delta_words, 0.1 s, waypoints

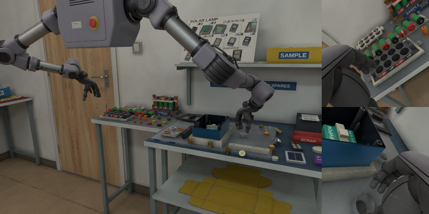R 390 390 1126, 0 100 1, -29 -1 96, 42, tips 15 18 125, 23 75 125, 5 75 125, -11 40 66, -27 38 59. L -428 273 1444, 0 100 0, -48 0 -88, 96, tips 15 12 123, 26 -105 124, 5 -106 125, -16 -106 122, -40 -102 103. Base. Camera 451, -1 23 97, 100 3 0

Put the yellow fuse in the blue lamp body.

R right 0 cw 1 open 5t500490501i501512502m500485491r500500499l500500500 L near 1t500500500 B500500500
